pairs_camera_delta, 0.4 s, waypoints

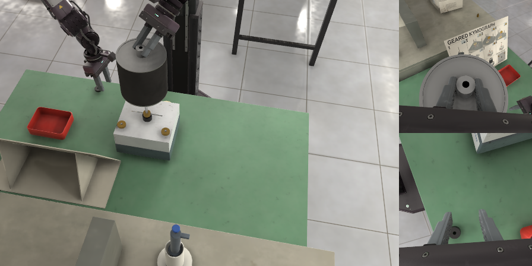R -367 -191 1590, 12 69 71, -36 70 -61, 44. L -171 -246 1206, -57 80 19, -69 -59 41, 29. Base. Camera 2025, 4 -60 -80

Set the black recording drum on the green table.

R: position x=+85 y=+40 z=-97 rotation rx=-10.9 ry=+21.4 rz=-4.4 | L: position x=+17 y=-70 z=-97 rotation rx=-0.2 ry=-0.9 rz=-0.9 grip=-29 | base forward=+0 left=+0 turn_left=+0.0
